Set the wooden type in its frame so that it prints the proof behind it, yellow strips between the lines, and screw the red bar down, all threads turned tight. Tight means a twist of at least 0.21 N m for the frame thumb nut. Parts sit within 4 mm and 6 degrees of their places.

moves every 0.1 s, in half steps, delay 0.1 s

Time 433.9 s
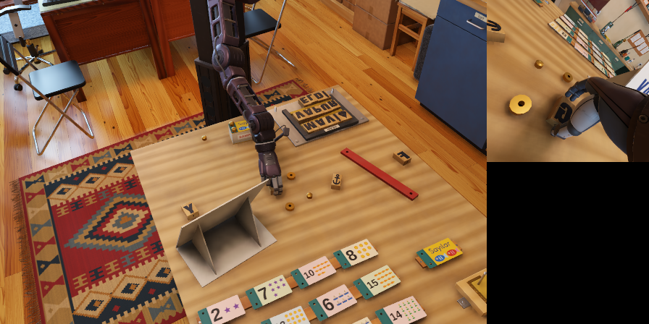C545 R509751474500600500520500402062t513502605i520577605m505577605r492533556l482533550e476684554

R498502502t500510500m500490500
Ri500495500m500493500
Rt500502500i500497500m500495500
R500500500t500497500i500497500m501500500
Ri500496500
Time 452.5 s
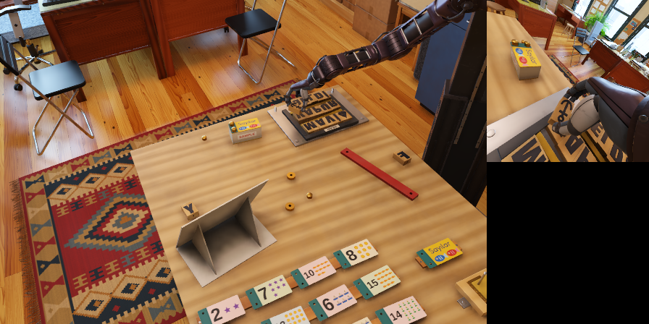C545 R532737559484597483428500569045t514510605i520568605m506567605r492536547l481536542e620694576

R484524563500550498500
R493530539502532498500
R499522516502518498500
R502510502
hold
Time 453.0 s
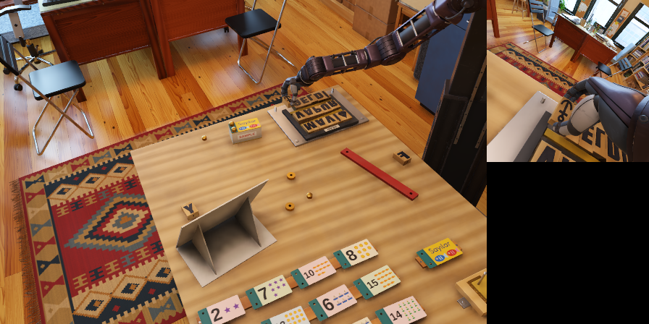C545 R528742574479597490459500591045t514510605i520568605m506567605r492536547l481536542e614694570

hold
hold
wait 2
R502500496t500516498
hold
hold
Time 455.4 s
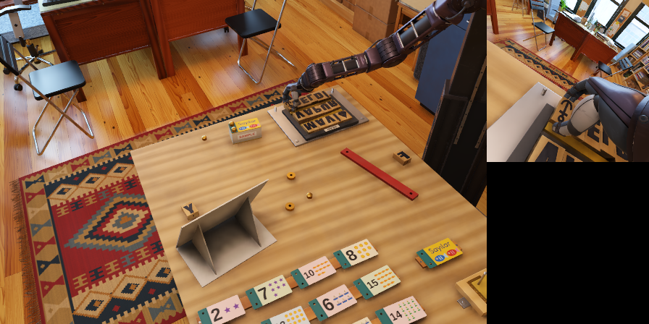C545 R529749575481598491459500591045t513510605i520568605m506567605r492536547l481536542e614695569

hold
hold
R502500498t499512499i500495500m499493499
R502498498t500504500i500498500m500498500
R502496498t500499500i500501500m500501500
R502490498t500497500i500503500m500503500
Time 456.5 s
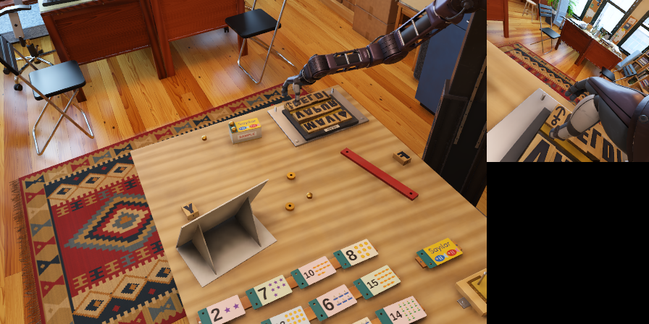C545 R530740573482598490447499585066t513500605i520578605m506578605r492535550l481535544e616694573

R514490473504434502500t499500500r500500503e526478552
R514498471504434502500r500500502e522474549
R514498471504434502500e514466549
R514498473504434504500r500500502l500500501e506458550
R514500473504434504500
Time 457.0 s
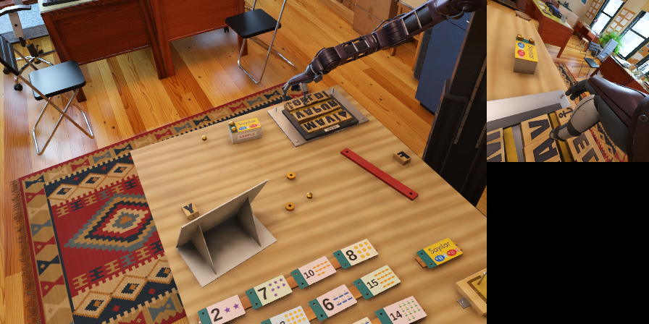C545 R533737567488598486410495544066t512500605i520579605m506579605r492534554l482533549e623687587

R512498471504434504500r500500501
R512498471502434504500
R514500471500434504500e464430531
R514500471500432504500e457434517
R512498473500438506500e460452505
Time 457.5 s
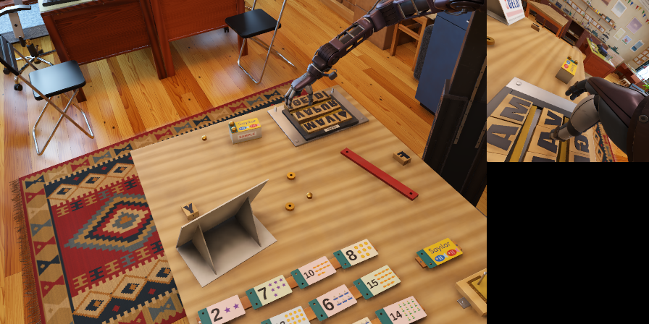C545 R537737559495598483403491476066t512500605i520579605m506579605r492534555l482533550e619671598

R510498477502448506500e483496493
R514498471500446506500e503536482
R519496461499438508500
R523496450497432510500
R526498446497432510500
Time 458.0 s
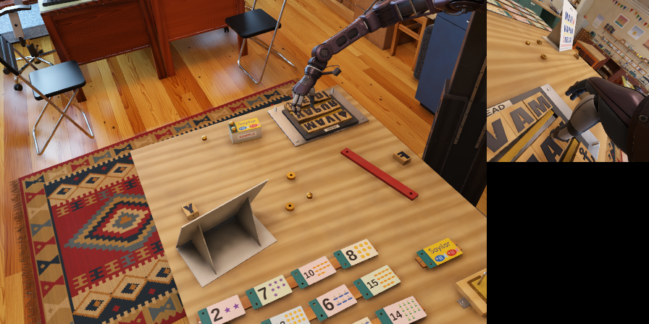C545 R541737551498598482431486429066t512500605i520579605m506579605r492534555l482533550e615672596

R528500440495434510500
R531500434493436513500
R535498427491436513500
R539498423489438511500e467510460
R535498429489446509500e465504464
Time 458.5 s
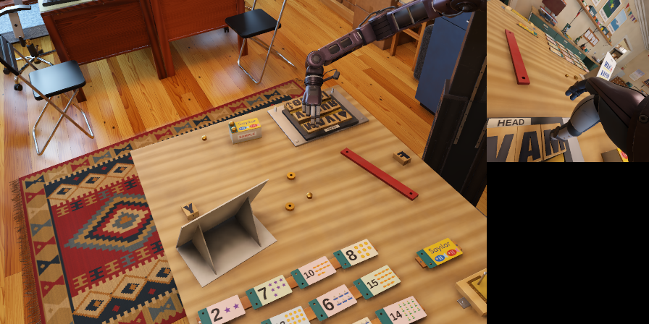C545 R549737533501597474486475404066t512500605i520579605m506579605r492534555l482533550e610679587

R528498444490458507500e474504468
R520498465494476504500
R511500483498490502500
R504500496
hold
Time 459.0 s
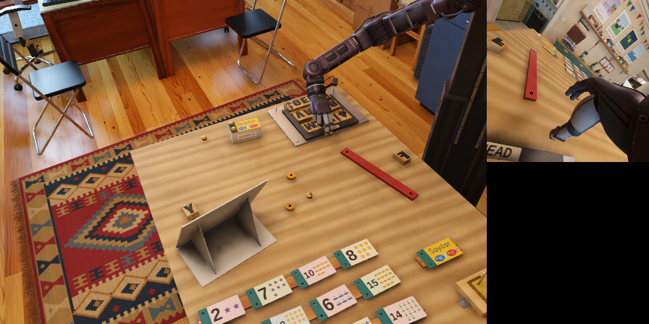C545 R555737523504595469513469406066t512500605i520579605m506579605r492534555l482533550e605680580

hold
B498499501
B493495504
B485489508
B477482511
B469477515
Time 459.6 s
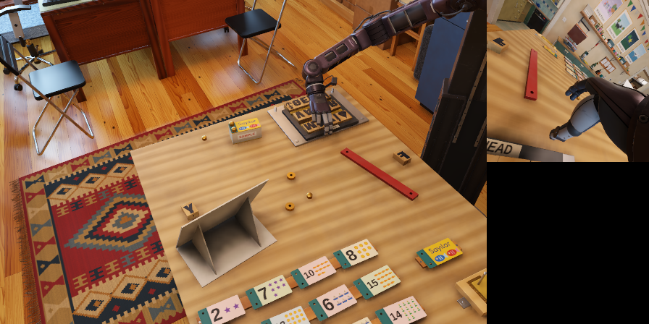C545 R554737524505595470514470406066t512500605i520579605m506579605r492534555l482533550e603680583

B463472519
B458468521
B454465523
B449461526
B448459528
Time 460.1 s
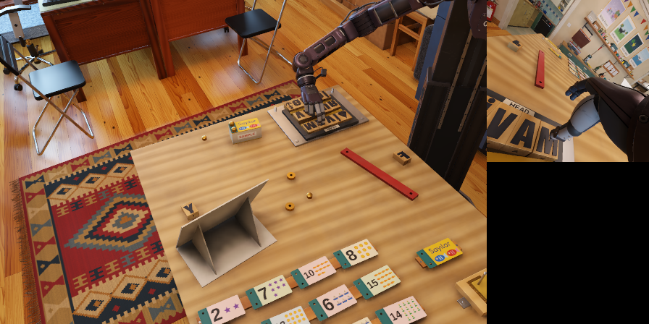C545 R549736537506595471521470407066t512500605i520579605m506579605r492534555l482533550e593680601

B446459527
B447460526
B449461526
B452463526
B455465525
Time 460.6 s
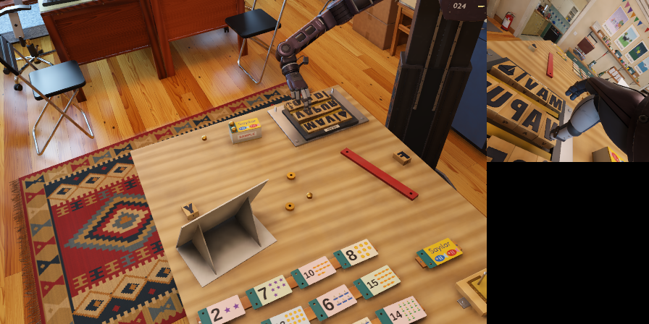C545 R539736560510595471530469410066t512500605i520579605m506579605r492534555l482533550e577680626

B458467523
R513496513498500500500 B462472515
B467477513
B477483511
R489508489 B486489509
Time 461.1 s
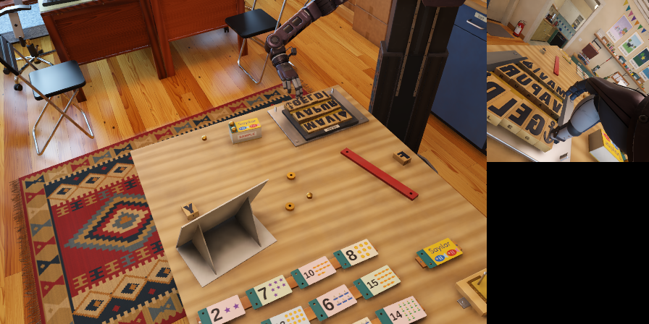C545 R531736575512595471537469413066t512500605i520579605m506579605r492534555l482533550e563680642

B495495505
hold
hold
hold
hold
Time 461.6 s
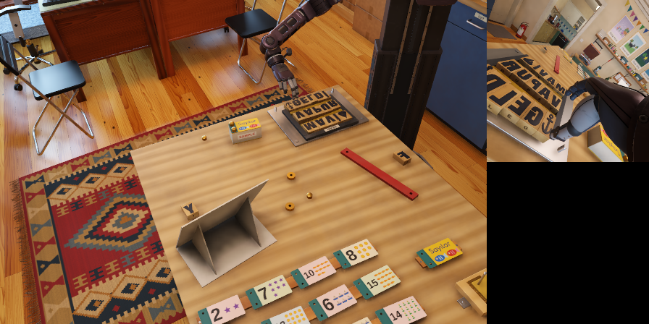C545 R529736575513595472539469413066t512500605i520579605m506579605r492534555l482533550e560680645

hold
hold
hold
R496528504
R494554506
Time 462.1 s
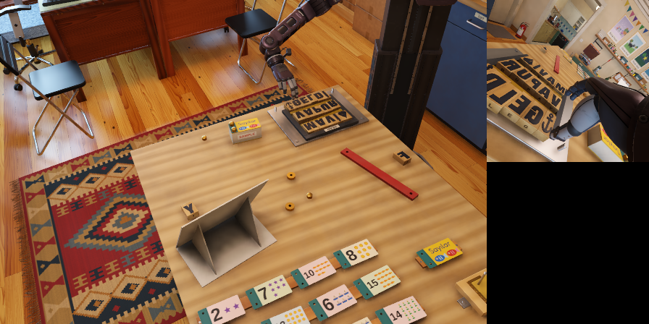C545 R529736575513595472539469413066t512500605i520579605m506579605r492534555l482533550e560680644

R496558498500502500500
R499550490
R506530477
R514512465
R515504461
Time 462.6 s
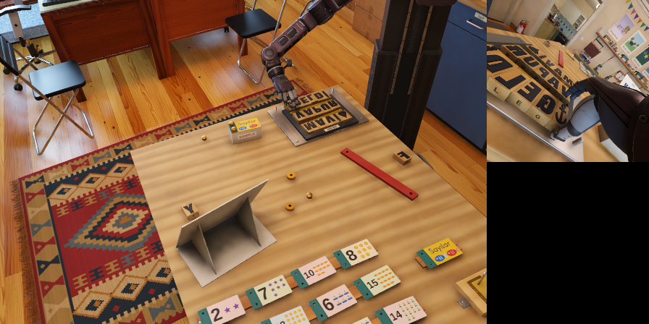C545 R529748573513595472538469413066t512500605i520579605m506579605r492534555l482533550e562686636

R514504465
R507504479
Rt501505501
Rt501509501
Rt501510501
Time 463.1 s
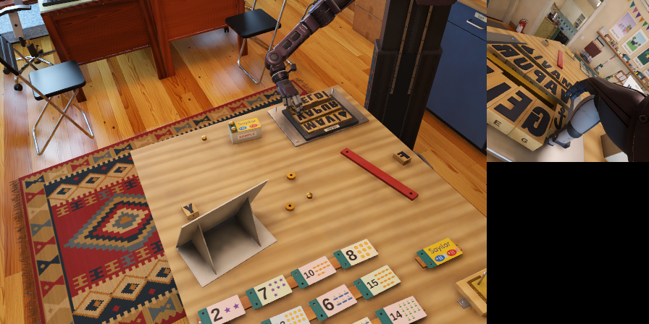C545 R532748566512595472538470413073t512493603i520579605m506579605r492534555l482533550e562687634

R494504506t501512501
R481502541t500512501
R467502573t500512501
R474504564t500503500
R493504539t500497500
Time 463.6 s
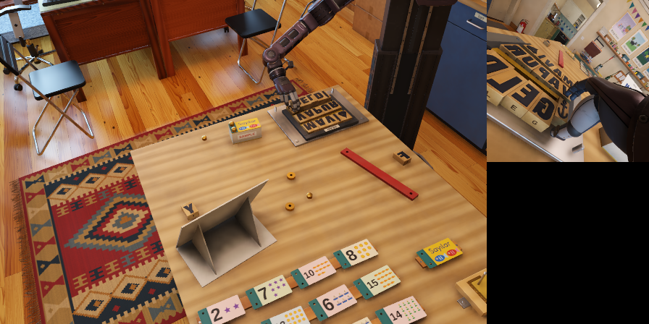C545 R529748574512595472538469413062t513504605i520579605m506579605r492534555l482533550e562686636

R524504528t500495500
R550504525t500495500e530500562
R544504497e521502537
R523504462e504506496
R514504443
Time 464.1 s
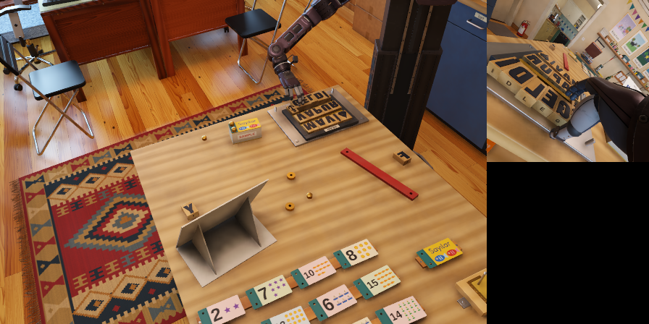C545 R536748580512595472538469413066t513500605i520579605m506579605r492534555l482533550e566686646

R516504445
R512502467
hold
R500502498498500500500t499508501
R500504498t499509501
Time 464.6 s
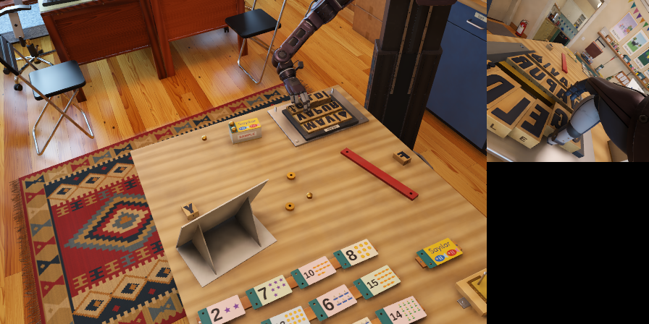C545 R539748569512595472538470412073t513494604i520579605m506579605r492534555l482533550e566687643

R496504504t499510501
R481504541t499512501
R467504575t499512501
R473504566t500504500
R493504539t500497500
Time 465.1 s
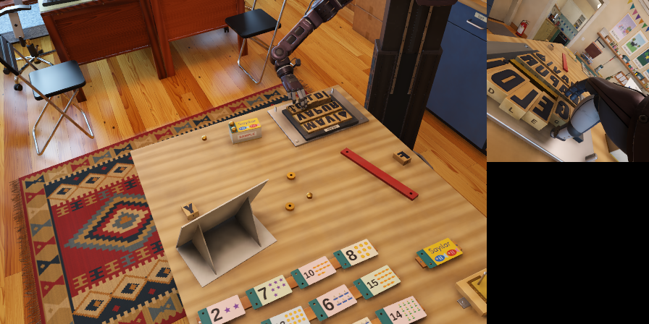C545 R536748577512595472538469413062t512504605i520579605m506579605r492534555l482533550e566686645

R528504528t500495500
R554504524
R544502497
R524504464e498502494
R516504443
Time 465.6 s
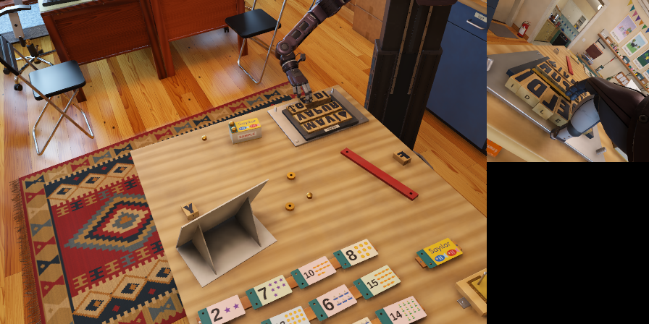C545 R544748583512595472538469413066t512500605i520579605m506579605r492534555l482533550e572686653

R516504445
R512502469
R505500490
Rt500507501
Rt501508501
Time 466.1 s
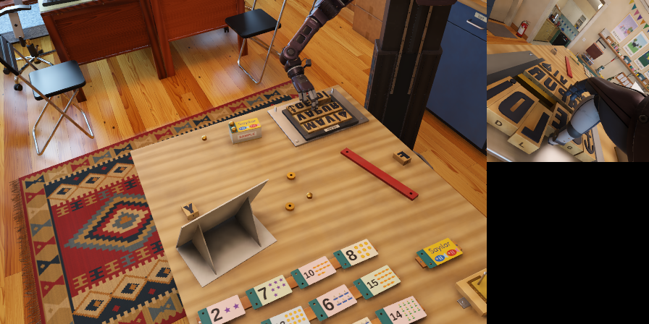C545 R547748573512595472538469413072t512494604i520579605m506579605r492534555l482533550e570688650

R494504506t501510501
R479504542t501511501
R467504577t501511501
R475504566t500503500
R493504537t500497500
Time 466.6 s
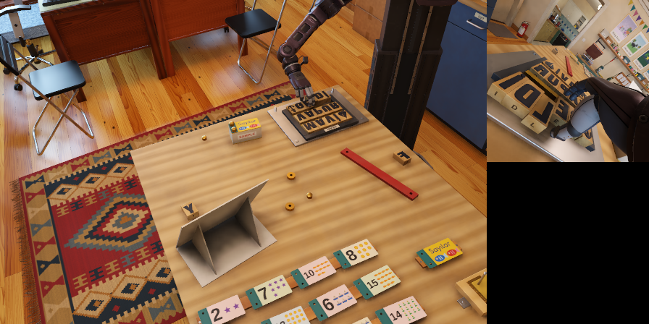C545 R544748580512595472538469413063t513503605i520579605m506579605r492534555l482533550e571686653

R524504526
R550504523
R542504495
R524502464t500499500
R516504445e484504479
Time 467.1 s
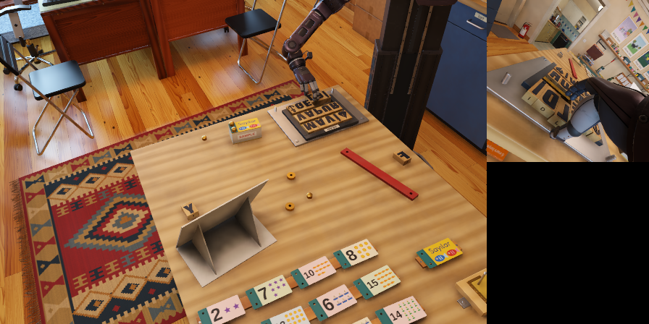C545 R551748586512595472538469413065t513501605i520579605m506579605r492534555l482533550e576686659

R516504445
R512502467
hold
Rt500507501
Rt500508501
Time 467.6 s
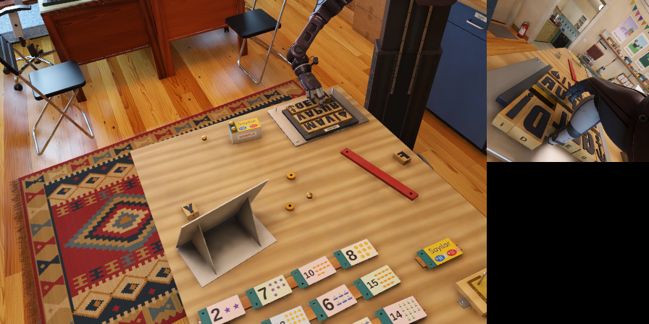C545 R554748576512595472538470413072t512494604i520579605m506579605r492534555l482533550e574687656

R494504504t501509501
R479504542t501511501
R467504577t501511501
R475504566t500503500
R493504539t500497500
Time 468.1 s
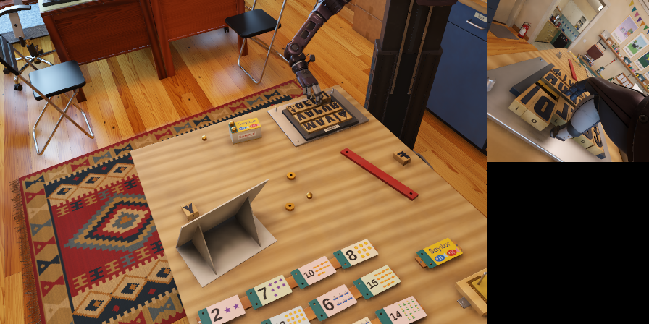C545 R551748583512595472538469413063t513503605i520579605m506579605r492534555l482533550e575686658

R526504526
R552504522
R544502497
R524502464
R516504445
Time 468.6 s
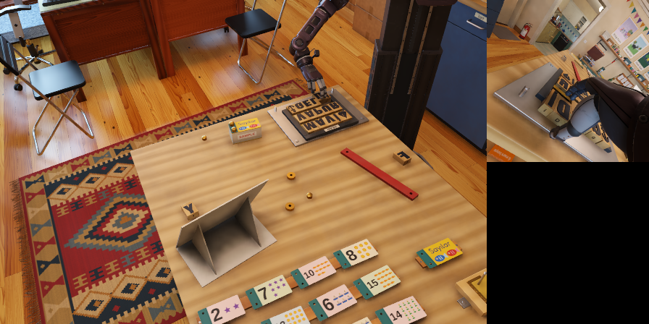C545 R558748589512595472538469413065t513501605i520579605m506579605r492534555l482533550e581685664

R518504445
R512502467
R503502492
Rt499506501
Rt499508501
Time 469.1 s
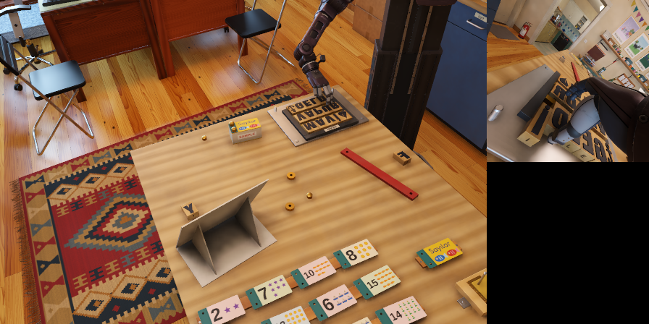C545 R562748579512595472538470413072t513494604i520579605m506579605r492534555l482533550e580687660

R496504504t500509501
R481504541t500510501e499486516
R467504577t500510501
R473502568t500503500
R493504539t500498500
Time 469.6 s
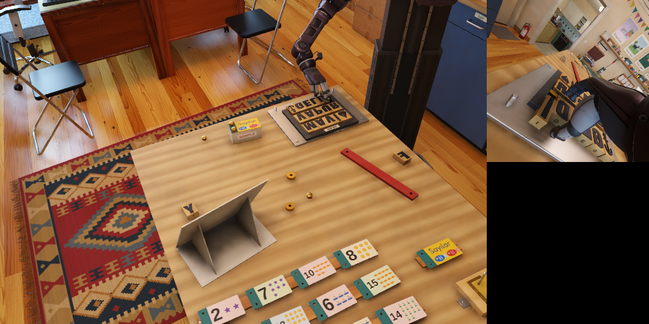C545 R560748584512595472538469413064t513502604i520579605m506579605r492534555l482533550e580685664

R522504525
R543504519t500497500
R538504493
R521502462
R516502445
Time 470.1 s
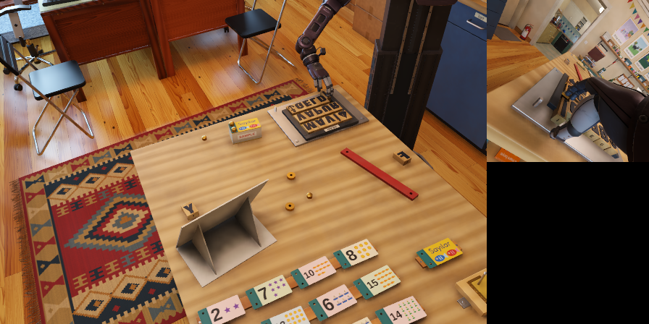C545 R565748592512595472538469413065t513501605i520579605m506579605r492534555l482533550e586684668

R518504445
R512504469
R503502492
Rt500506501
Rt500507501
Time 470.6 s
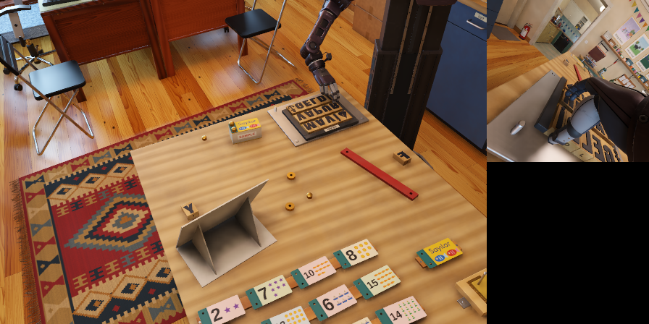C545 R568748582512595472538470412072t512495604i520579605m506579605r492534555l482533550e584686665

R498504500t500505501i500494500m500495500
R493502515t500504501
R488498525
R489472521t501507501i499499500m500499500e489474519
R496448502500502500500t501511501i499497501m500497500r500500499l500500499
